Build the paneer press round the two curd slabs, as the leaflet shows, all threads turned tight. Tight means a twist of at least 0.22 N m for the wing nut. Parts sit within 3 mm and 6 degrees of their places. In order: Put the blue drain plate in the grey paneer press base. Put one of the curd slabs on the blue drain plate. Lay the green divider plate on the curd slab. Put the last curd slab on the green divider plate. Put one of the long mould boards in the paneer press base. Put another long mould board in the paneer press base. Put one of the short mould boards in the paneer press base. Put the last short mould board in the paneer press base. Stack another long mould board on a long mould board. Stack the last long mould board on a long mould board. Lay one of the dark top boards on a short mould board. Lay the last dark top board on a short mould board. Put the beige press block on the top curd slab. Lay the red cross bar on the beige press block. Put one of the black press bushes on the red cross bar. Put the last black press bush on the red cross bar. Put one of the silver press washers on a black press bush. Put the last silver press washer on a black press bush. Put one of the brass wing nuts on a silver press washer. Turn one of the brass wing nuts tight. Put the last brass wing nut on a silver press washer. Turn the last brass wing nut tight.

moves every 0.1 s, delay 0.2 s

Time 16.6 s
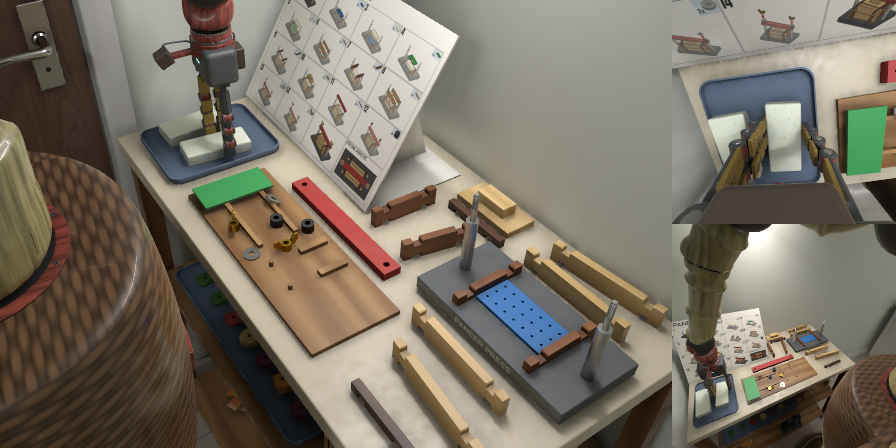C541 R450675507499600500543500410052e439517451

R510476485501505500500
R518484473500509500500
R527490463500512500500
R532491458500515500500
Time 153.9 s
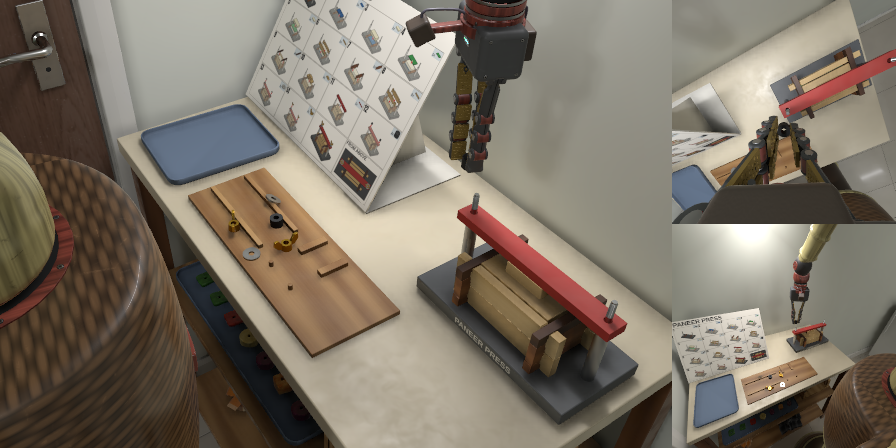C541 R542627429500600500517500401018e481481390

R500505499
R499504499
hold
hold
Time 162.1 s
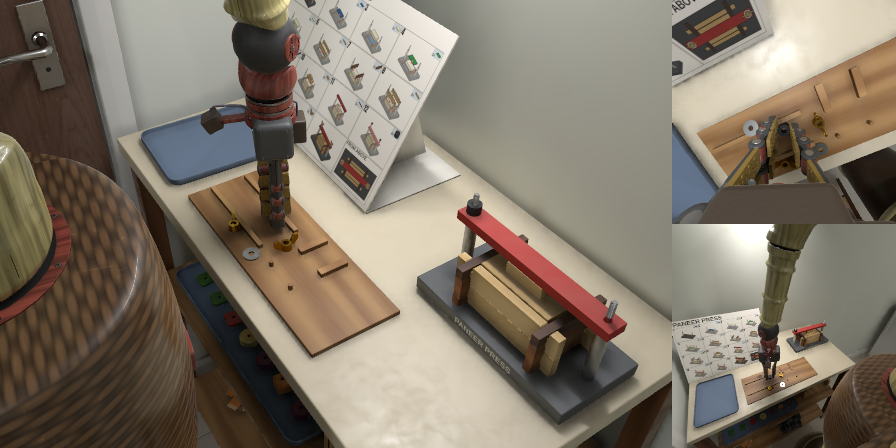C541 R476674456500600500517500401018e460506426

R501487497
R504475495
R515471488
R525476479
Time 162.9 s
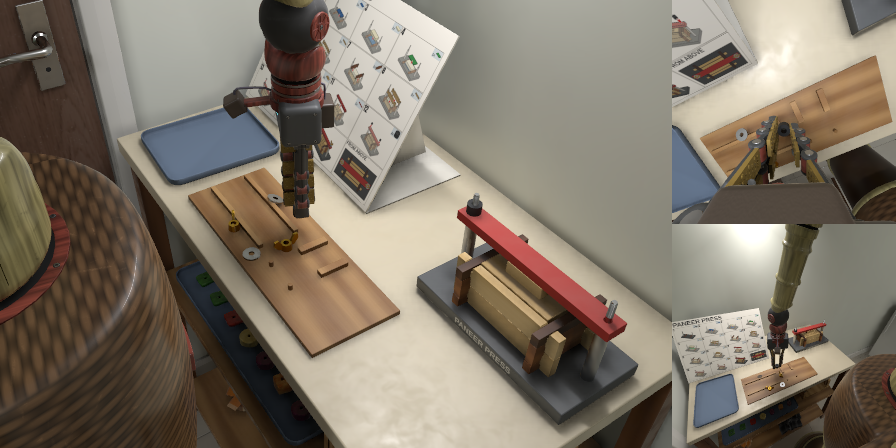C541 R490661445499600501517501401018e467494413

R542480466
R543480466
R544480467
R544480467
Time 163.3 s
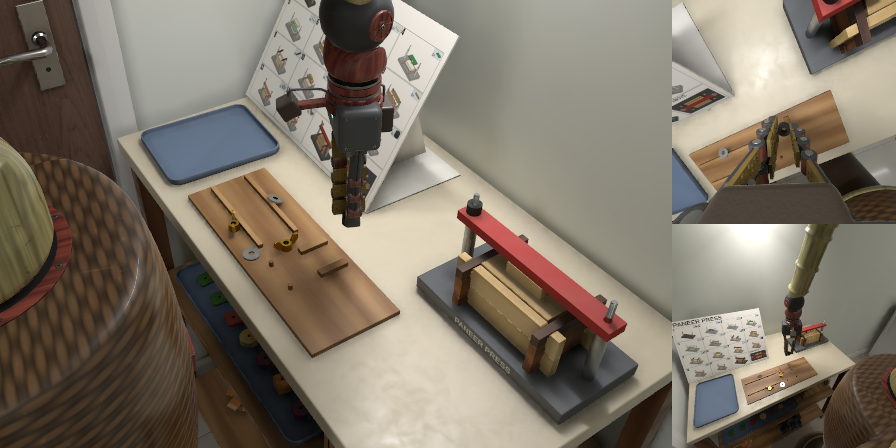C541 R510652430499600501517501401018e475489401

R543481466
R543480467
R543480467
R544479467
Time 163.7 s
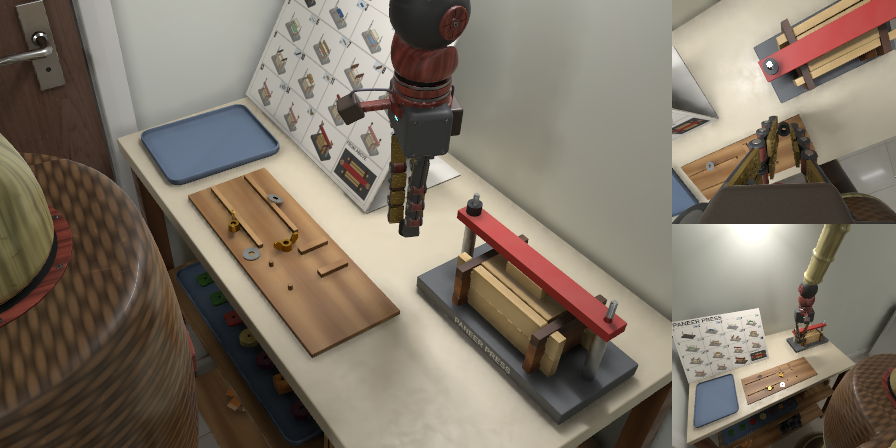C541 R528645416499600501517501401018e481485389

R544480467
R543480466
R543480466
R544480467
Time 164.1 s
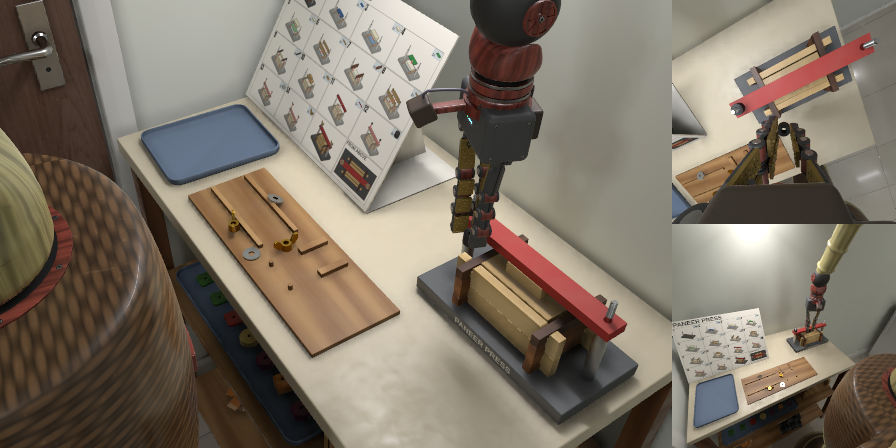C541 R544638404499600501517501401018e487484379

R544480467
R543481467
R540481469
R535483473
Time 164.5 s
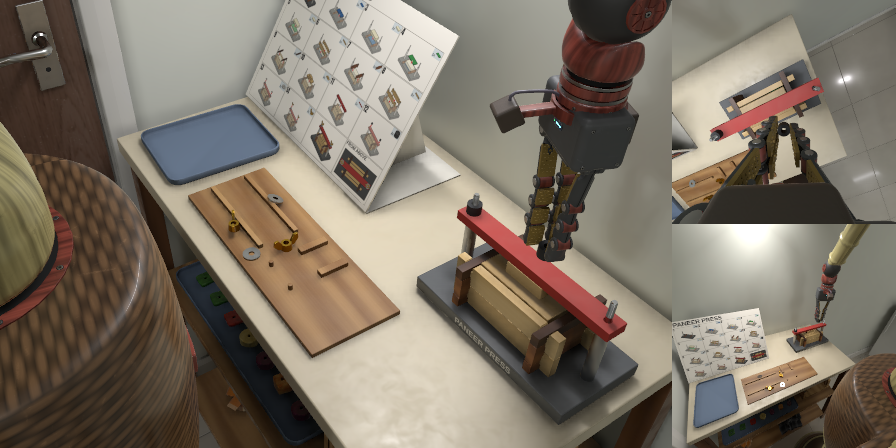C541 R564629389499600501517501401018e493484371

R527486480
R518491486
R508498493
R501503498
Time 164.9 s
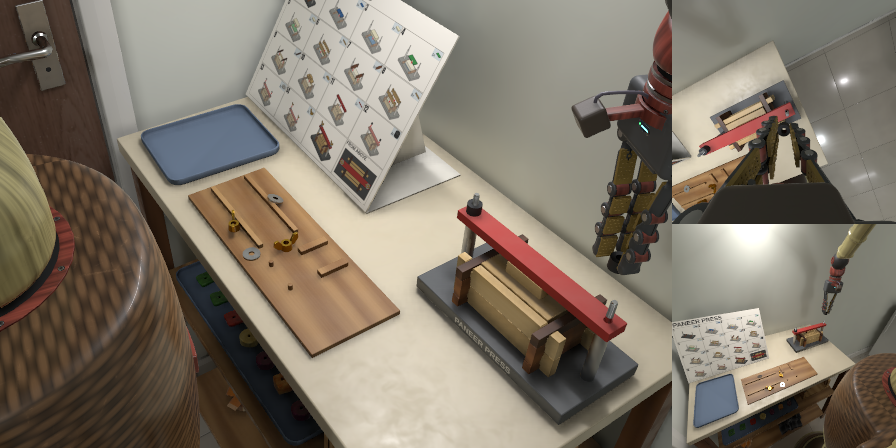C541 R575625381499600500517500401018e497485366

R498504501
R498503501
R499501500
hold
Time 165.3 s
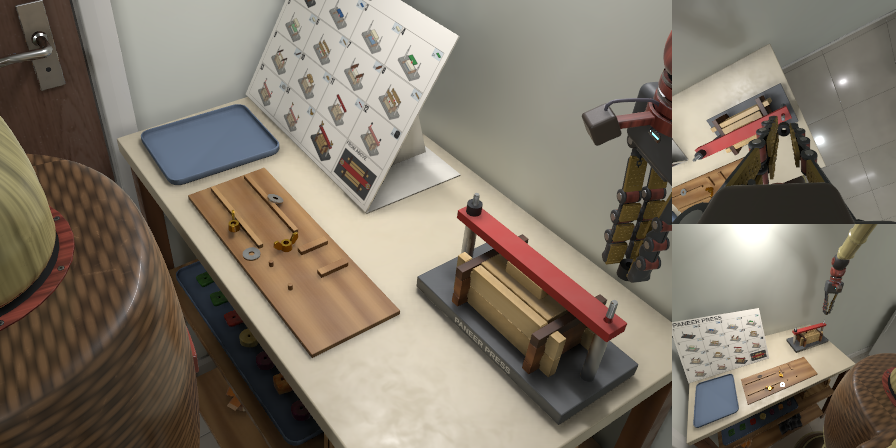C541 R575627381500600500517500401018e498487366

hold
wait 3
R498498501
hold
hold
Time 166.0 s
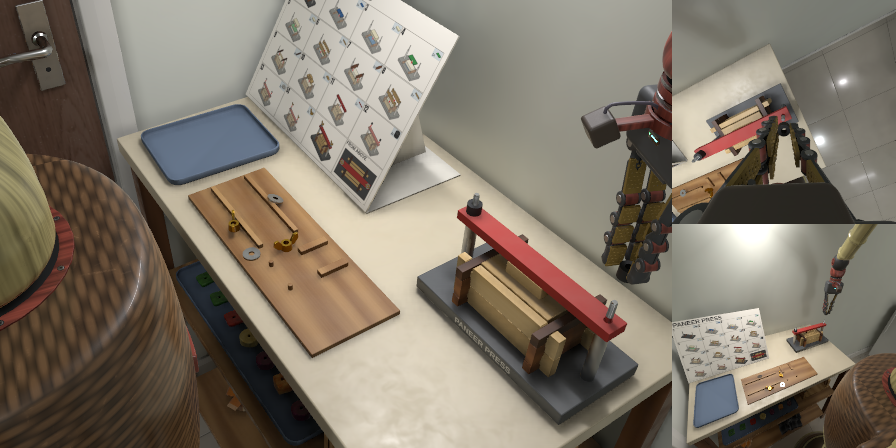C541 R575627381500600500517500401018e498487366

hold
R498506500
R498513500
R498518500
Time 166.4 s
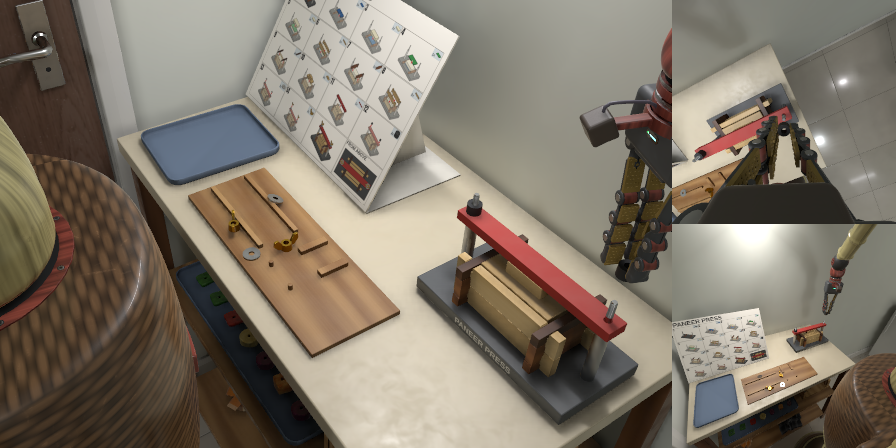C541 R575628381500600500517500401018e498487366

R499517500
R498514499
R498509499
R498506499
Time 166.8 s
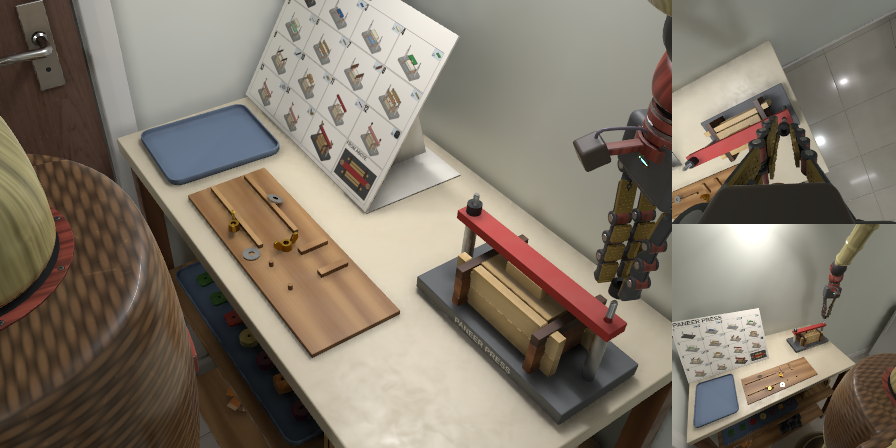C541 R574636381499600500517500401018e501491367

R499505500
hold
hold
R499498500
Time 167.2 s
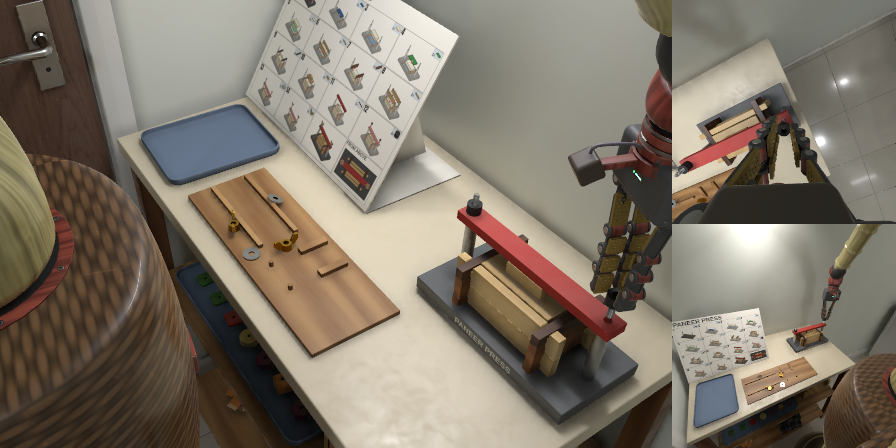C541 R574639381500600500517500401018e502493367

hold
R498499500
R498504501498500499500
R498509503495500499500
R499511503
R499510502
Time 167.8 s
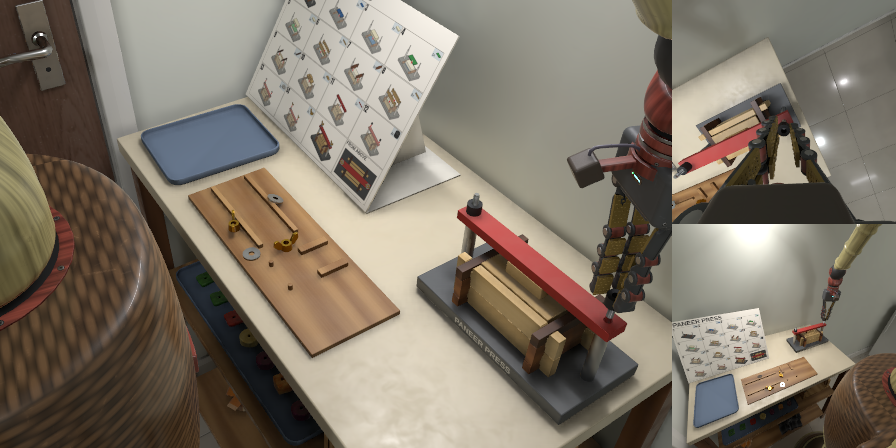C541 R574640381501600497517497401018e503494369

R499507500503500500500
R499504499505500500500
R499502499504500500500
R499502499
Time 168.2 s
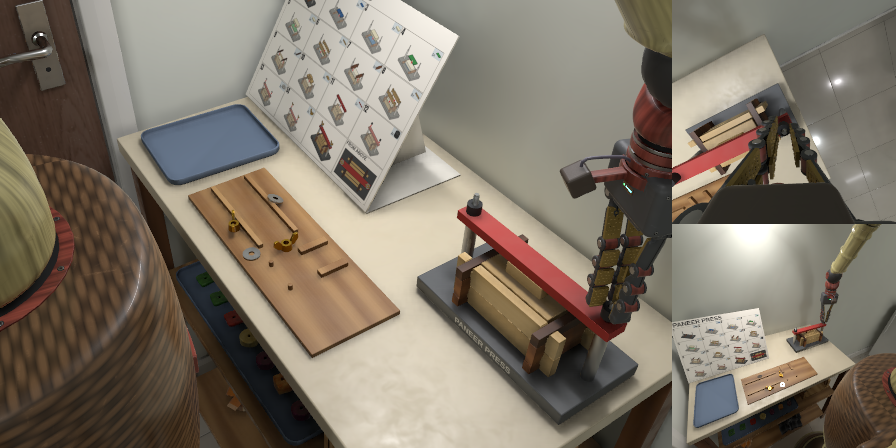C541 R574644381500600499517499401018e504497368

R499501500
hold
hold
R498499500501500500510
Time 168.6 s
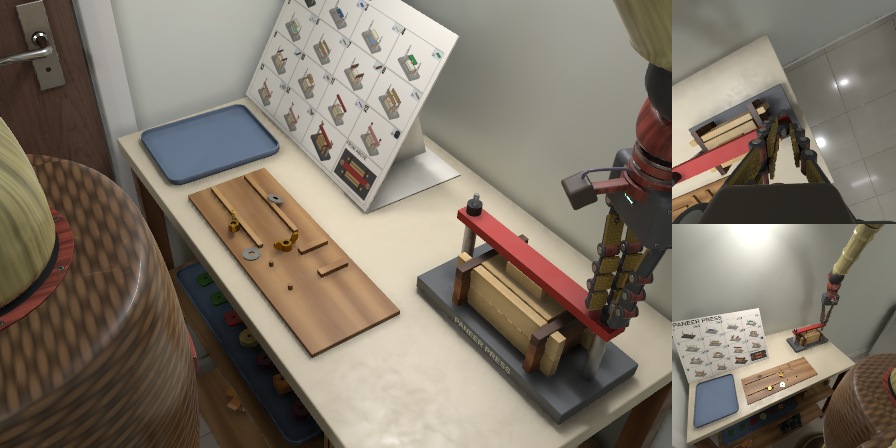C541 R574645381500600500517500401018e504497368

hold
hold
R499498500
R499498500
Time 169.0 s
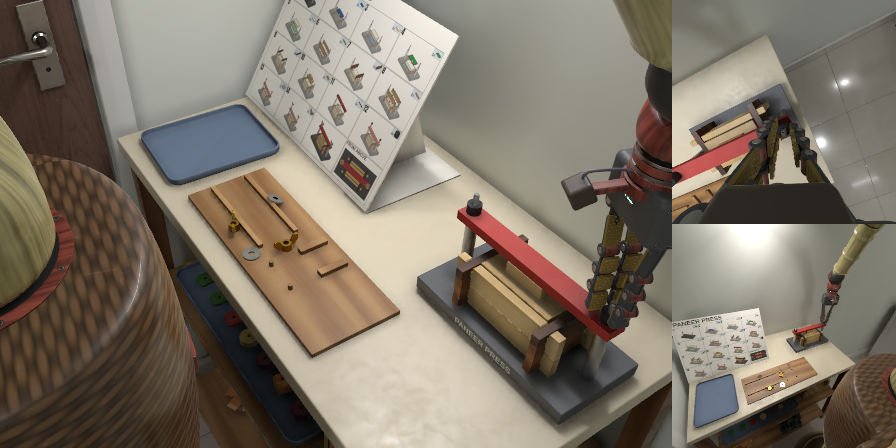C541 R574645381500600500517500401018e504497367

hold
hold
hold
R499486500500500500505
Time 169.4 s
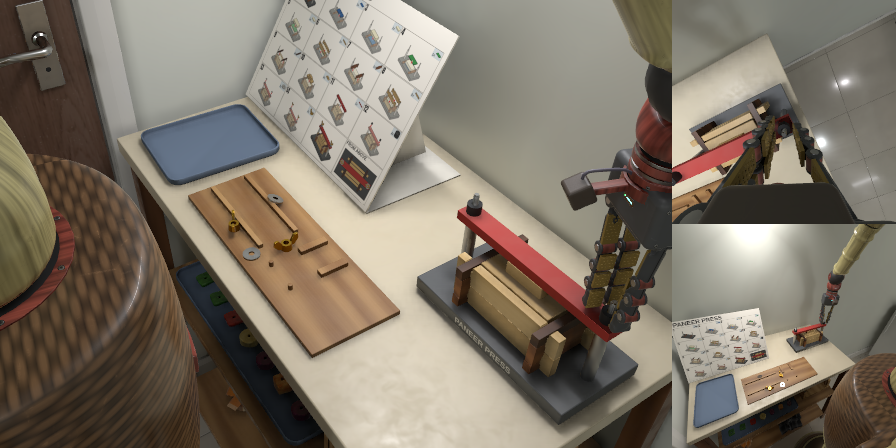C541 R574645381500600500517500401028e504497367

R498475500
R495471503500499500500
R486479506500497500500
R476491512500494500500
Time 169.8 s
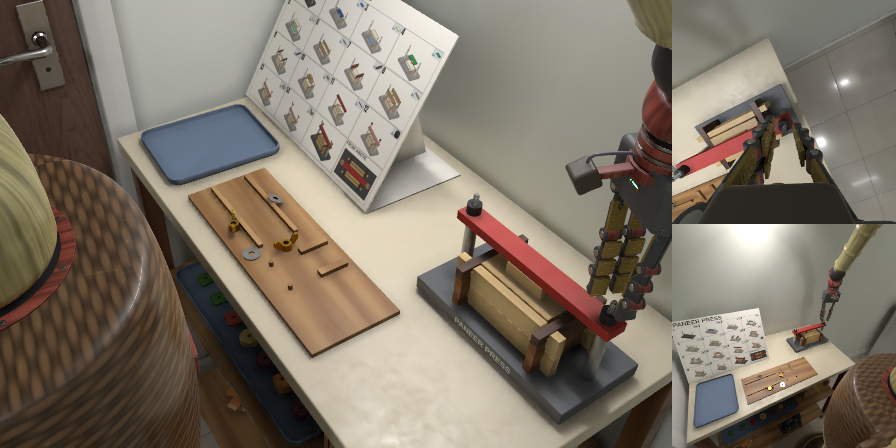C541 R573637382500600500518500402030e501492367

R465503518500491500500
R456510523499489500500
R452511524499488500500
R451510525500488501500
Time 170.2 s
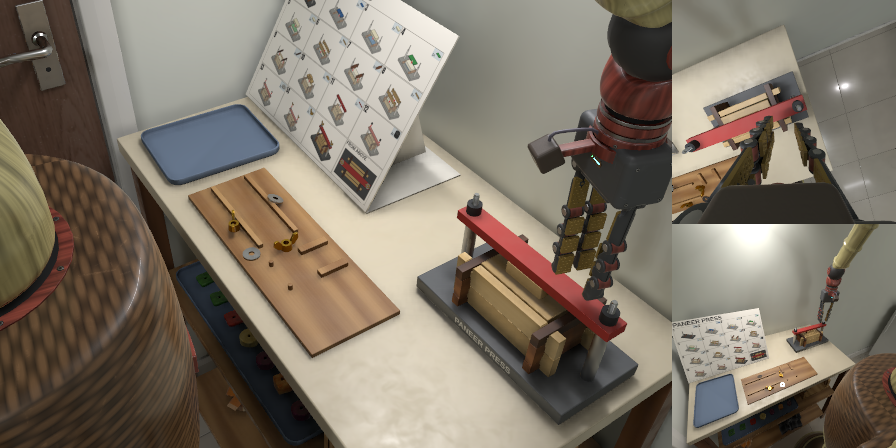C541 R559639390501600500530499405033e495487371

R451510525501488501500
R451511524501487501500
R451512524500487500500
R451511524500488500500
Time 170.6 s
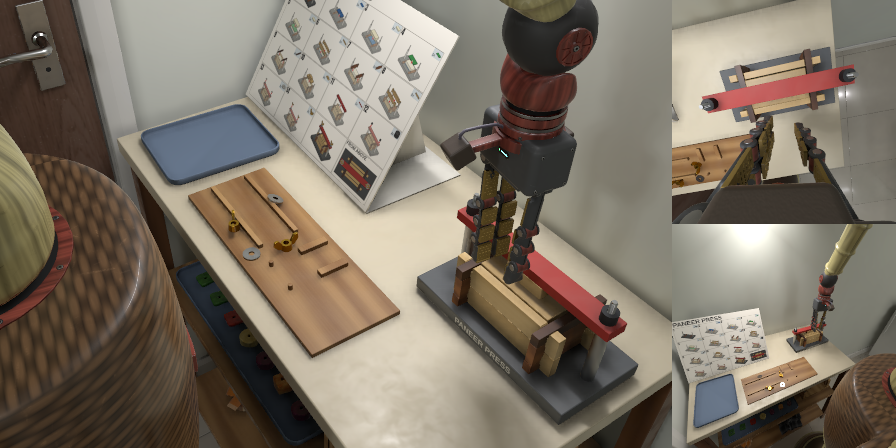C541 R541643399500600500545500411033e488485378

R451511524500488501500
R452511524501488501500
R451512523501488501500
R452511524501488500500
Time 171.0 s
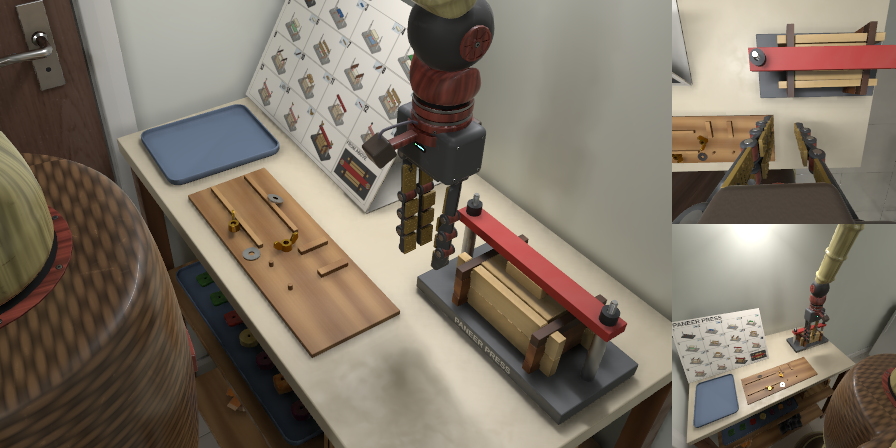C541 R519649411501600499562499421033e481485387

R452511524501487500500
R452511524501487501500
R451511523500488501500
R452511524500488501500
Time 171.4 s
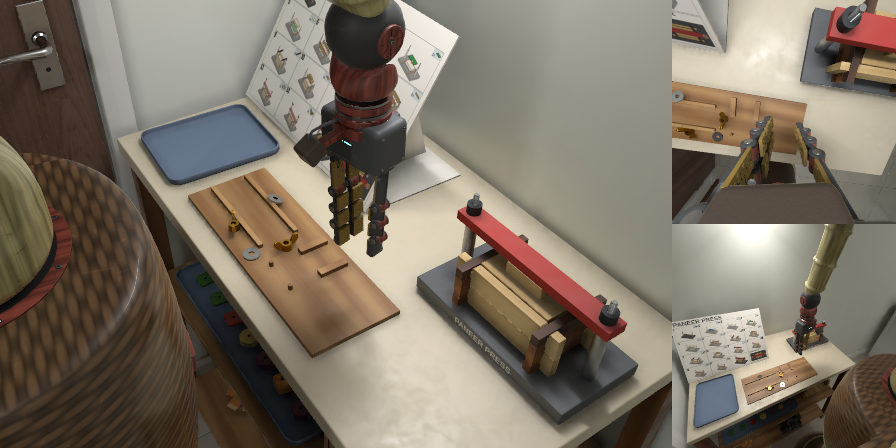C541 R501654421501600499574499432033e473486397

R452511524501488501500
R452511523501487501500
R453511523501488500500
R459512520501490500500
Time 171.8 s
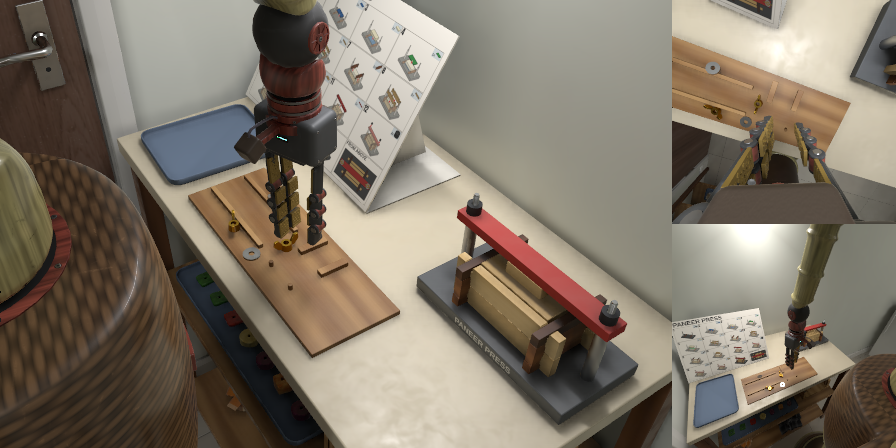C541 R479659433501600499586499448033e463489408

R467513516501492501500
R480515510501495501500
R491515504500497501500
R498509500
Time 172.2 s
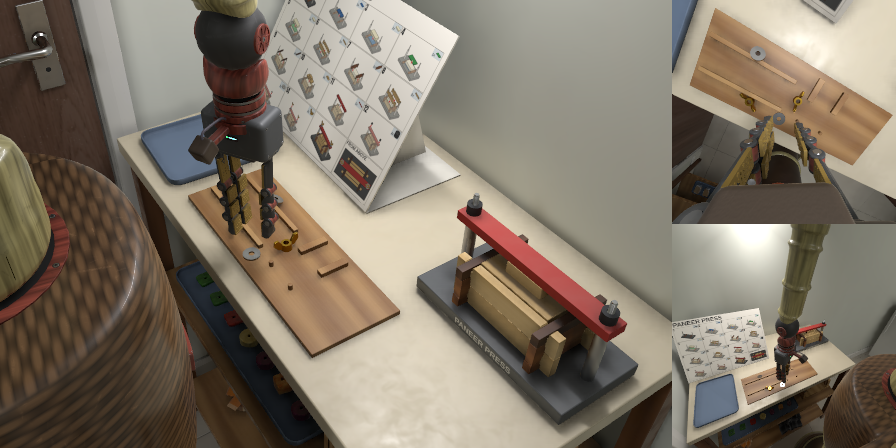C541 R467666439501600499590499457033e455494416

R500502499
hold
hold
hold
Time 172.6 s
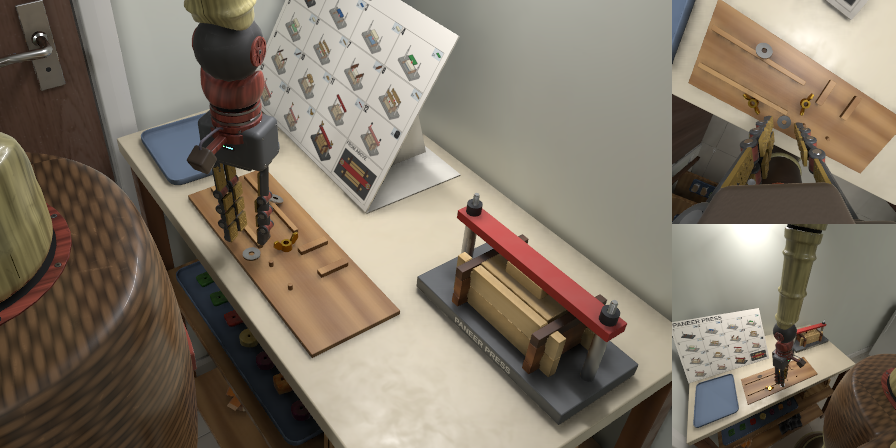C541 R468668439501600499591499458033e456496418

hold
hold
R501499498
hold
hold
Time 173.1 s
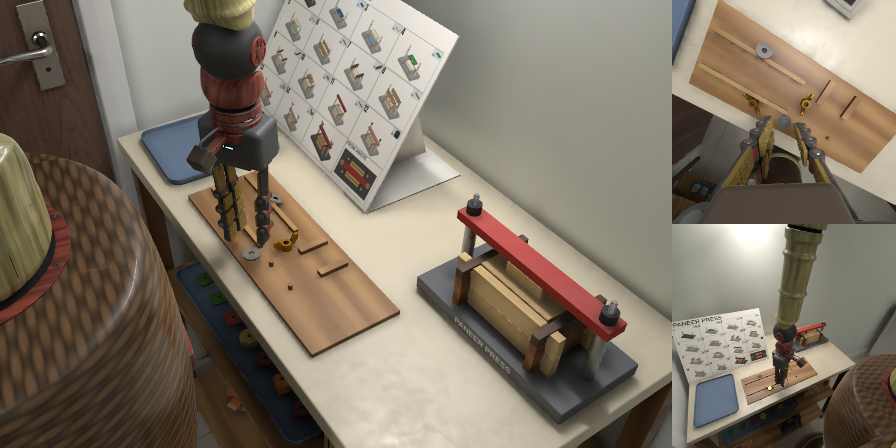C541 R468668439500600499591499458033e456496418

hold
R499508499501500500500
R499517499502500500500
R499519498
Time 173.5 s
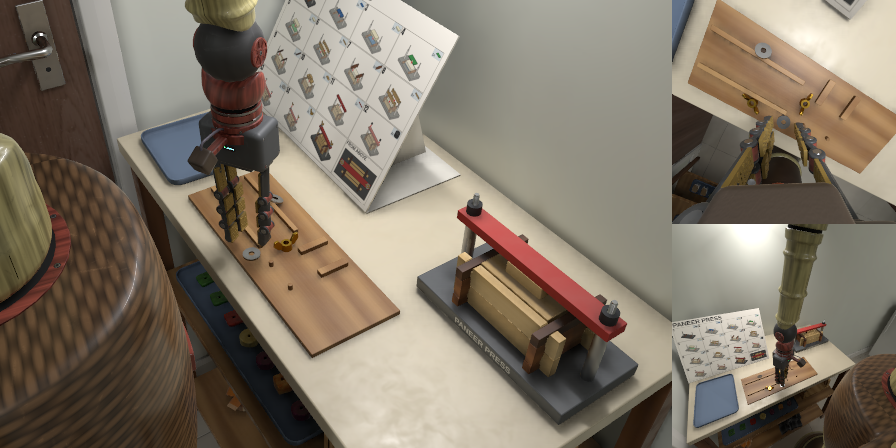C541 R468670439500600500591500458033e456497419

R500513499
R500508499
R500505499
R500502499
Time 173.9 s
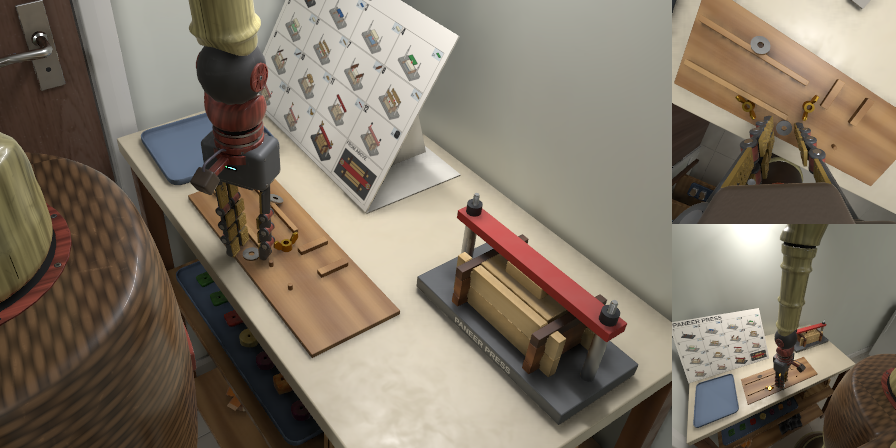C541 R468676439500600501591500458033e458503421

hold
hold
R499501499500500499486
hold
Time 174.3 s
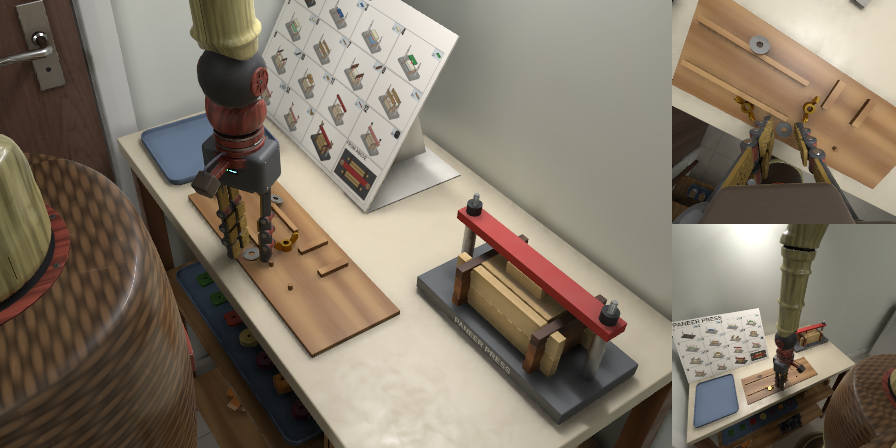C541 R468676439500600501591500458033e459504422

hold
R500501498
hold
hold
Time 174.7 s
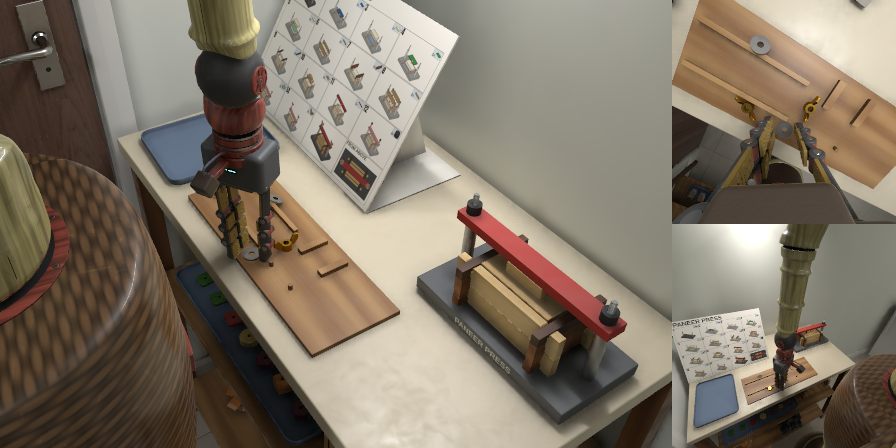C541 R468676439501600501591500458031e458504422

hold
hold
hold
hold
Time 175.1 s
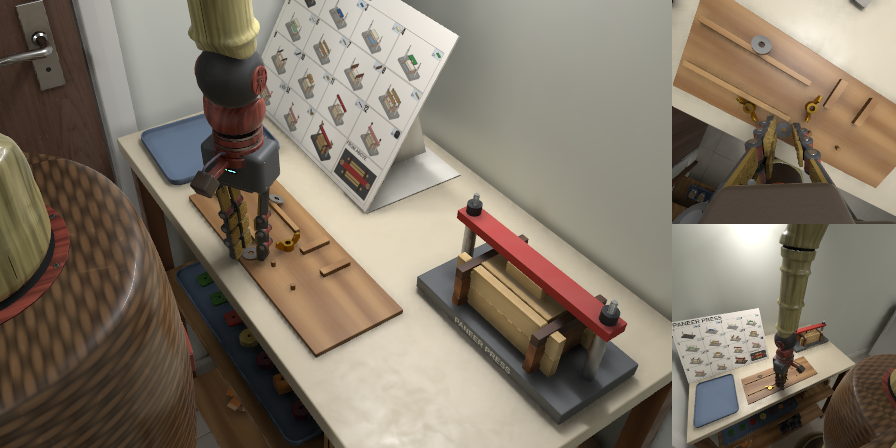C541 R468676439501600501591499458024e458504422

R501489498500500500500
R505477497500501500500
R516470497500502500500
R527471494500503500500
R538471494500504500500
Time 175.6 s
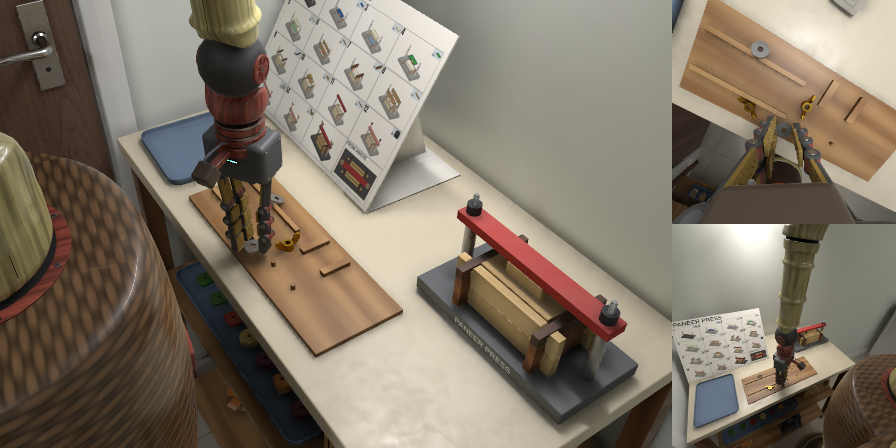C541 R472668439501600501590500456024e458498417

R544471494500504500500
R546471493499504500500
R546472493499505500500
R545471493499505499500
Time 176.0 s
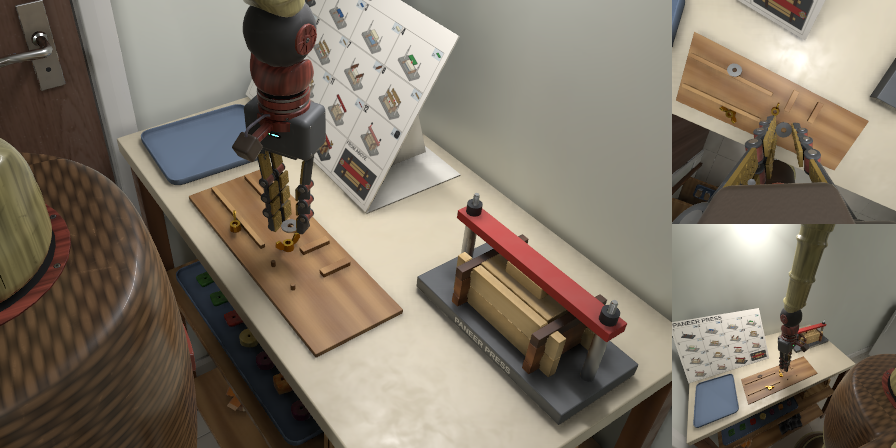C541 R490656436500600501587500451024e466490408

R546471493499505499500
R546471493500504499500
R546472493500504500500
R546471493499505500500
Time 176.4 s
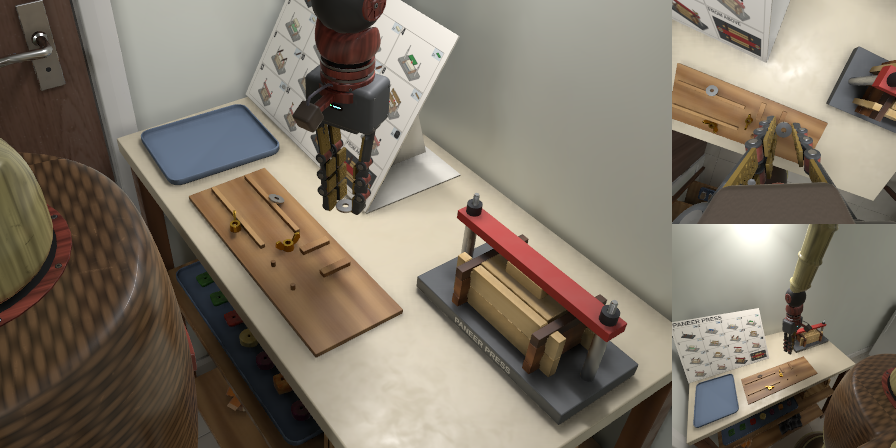C541 R509645433500600501584500445024e471484399

R546471493499505500500
R546471493499505499500
R545472493500504499500
R542474493500504499500
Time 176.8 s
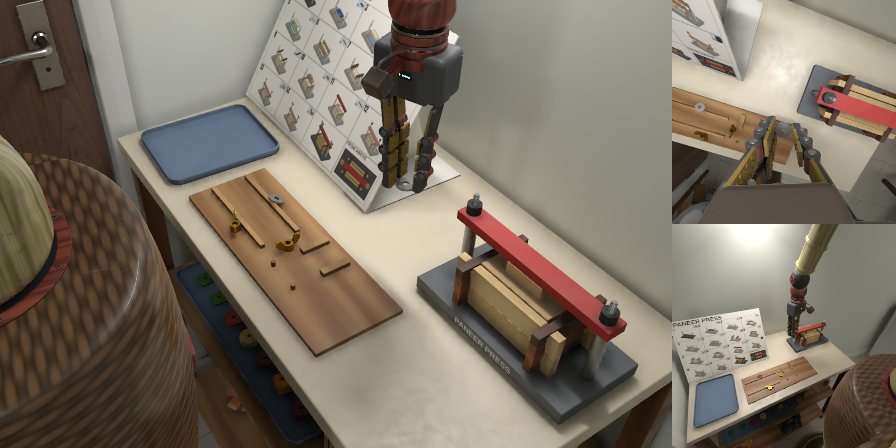C541 R528634430500600500580500440024e476481393

R537477494500504500500
R528482495
R518488497500502499500
R507494497
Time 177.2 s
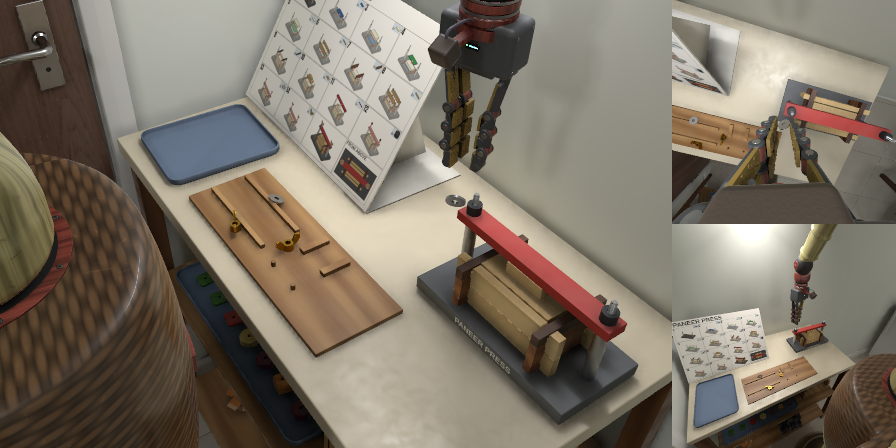C541 R543626428500600501577501436019e481480389

hold
R499498499
hold
R500499498
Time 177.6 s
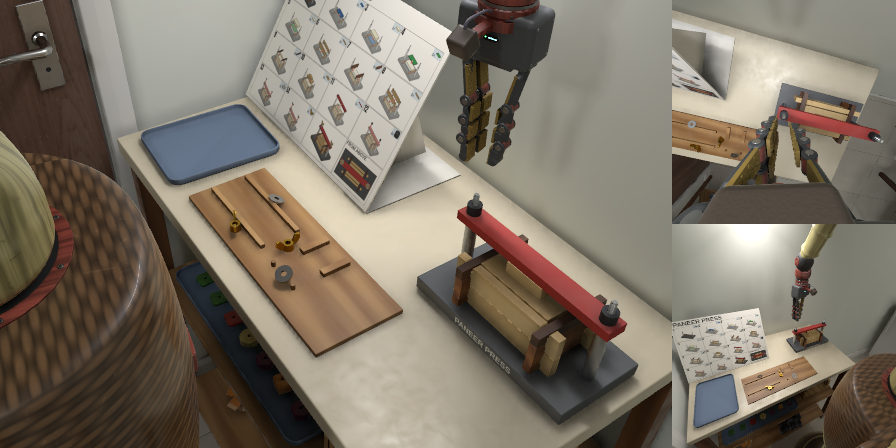C541 R544625428500600500576500435019e481480389

R499499498
hold
R496499499500499500514
R486505498500497500500
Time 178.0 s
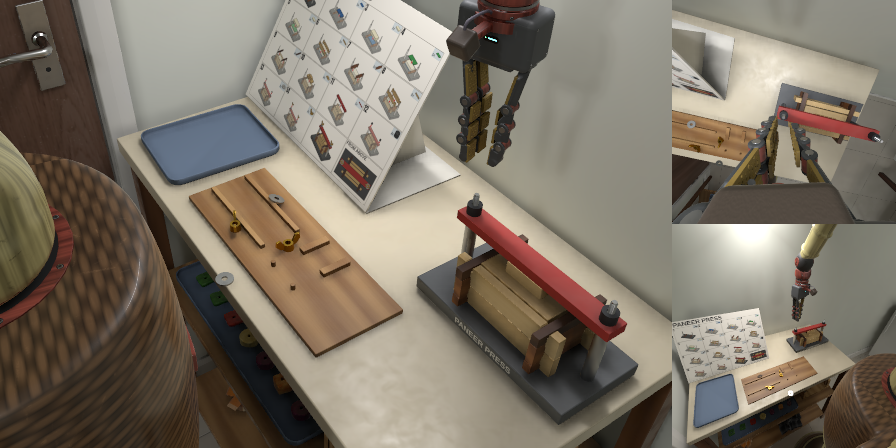C541 R544625428501600500576500435019e481480389

R475511498500494500500
R463518498500491500500
R456521499500488500500
R452523498500487500500
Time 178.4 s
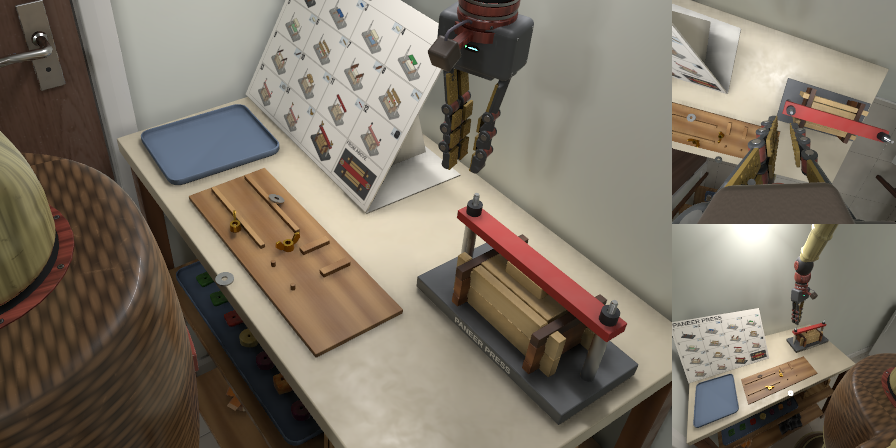C541 R532631428500600500582500443022e478479390

R453523498500487500500
R452523498500488501500
R452523498500488501500
R452523498500488501500
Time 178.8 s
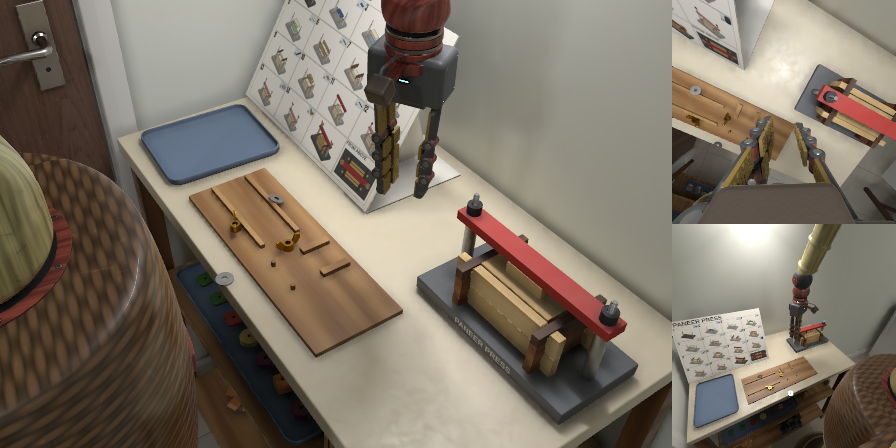C541 R515640428501600500590499457033e473480394

R452523498500488500500
R453523498500487500500
R453523498500487501500
R452523498500488501500
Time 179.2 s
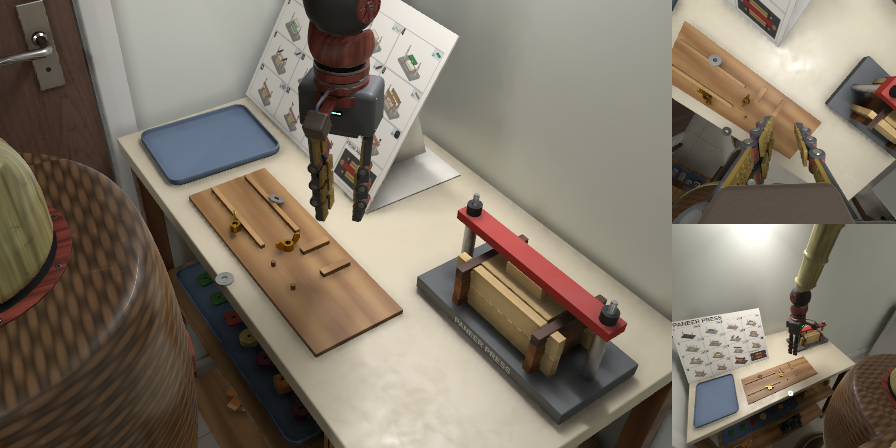C541 R495650429501600499597499474033e467484400

R452523498500488501500
R452523498500488500500
R454523498501488500500
R458520499501489501500
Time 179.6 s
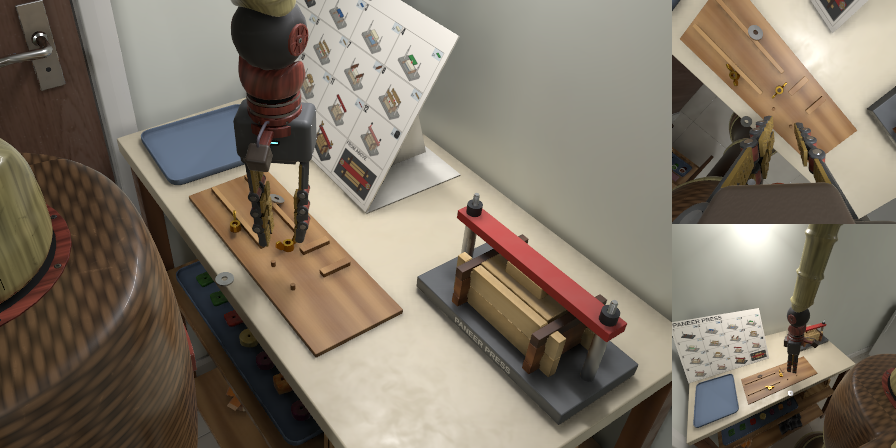C541 R476661429501600498600499492033e460490409

R464517499500490501500
R473512499500493500500
R482508498501496500500
R491503498501498501500
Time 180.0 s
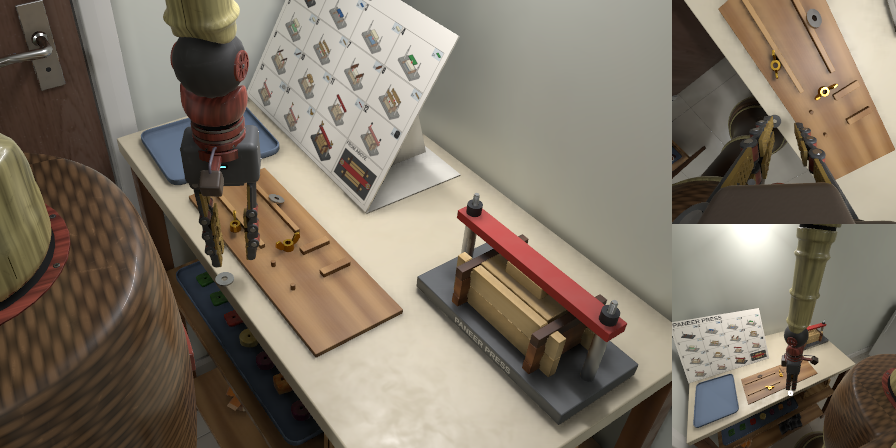C541 R461669429501600498600499506033e452496413

hold
hold
hold
R500507497502500500500
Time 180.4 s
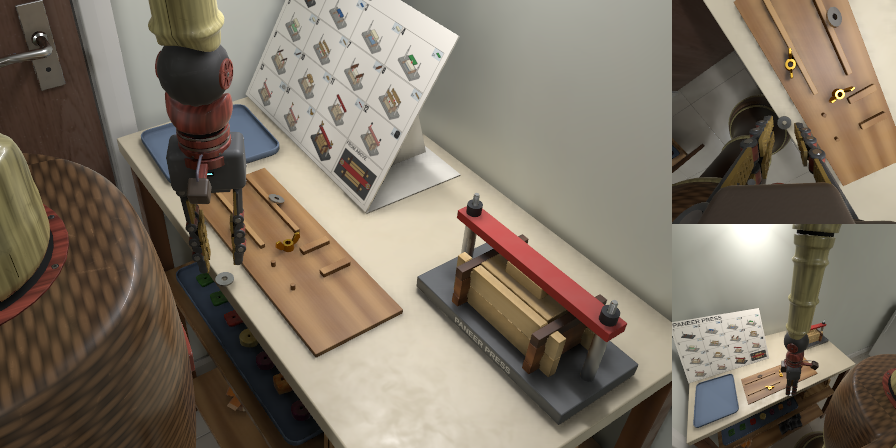C541 R459670429500600499600500507033e452497416

R500516496504500500500
R500518496
R500513498
R500508500
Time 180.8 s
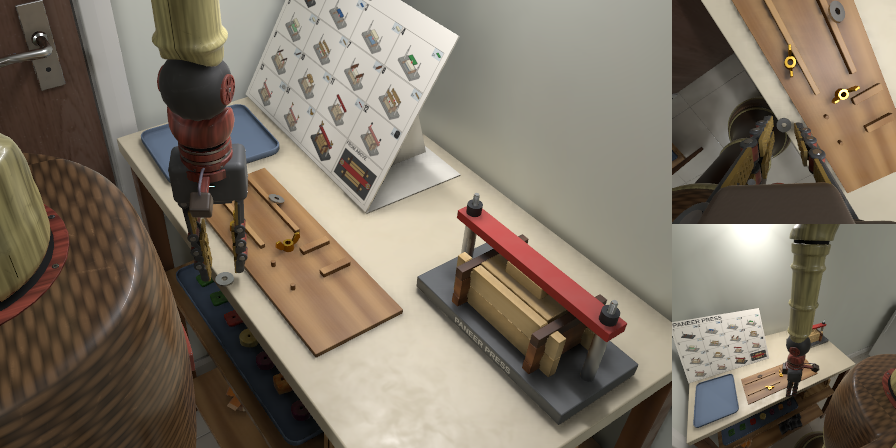C541 R459675428500600502600500507033e455502419

R499506498
R499503498
hold
hold
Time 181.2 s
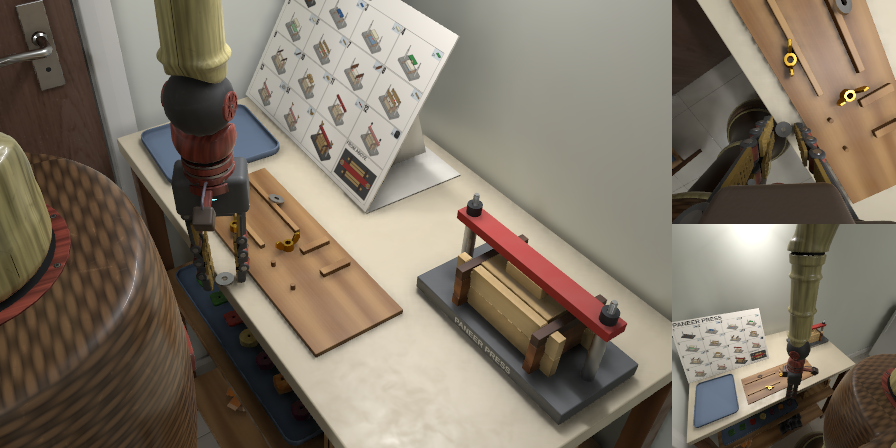C541 R459678428500600502600500507033e455505419

R499501499500500500486
hold
hold
hold
